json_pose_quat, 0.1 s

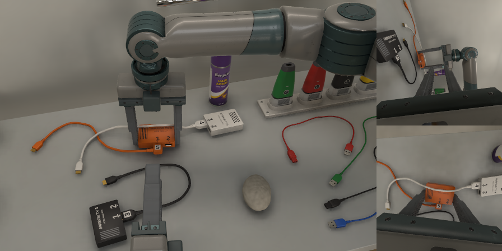R 787 -207 24, 1 -1 -100, -84 -54 0, 80. L 683 -56 121, 55 -83 0, 0 0 100, 32. Camera 427 256 662, 36 -60 -72, -86 -52 0
{"right": {"position": [0.787, -0.207, 0.024], "rotation": [0.002, 0.879, -0.477, 0.004], "gripper": 0.080}, "left": {"position": [0.683, -0.056, 0.121], "rotation": [0.679, 0.676, 0.204, 0.202], "gripper": 0.032}}

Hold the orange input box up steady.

{"right": {"position": [0.774, -0.188, 0.064], "rotation": [0.001, 0.879, -0.477, 0.002], "gripper": 0.070}, "left": {"position": [0.695, -0.074, 0.120]}}
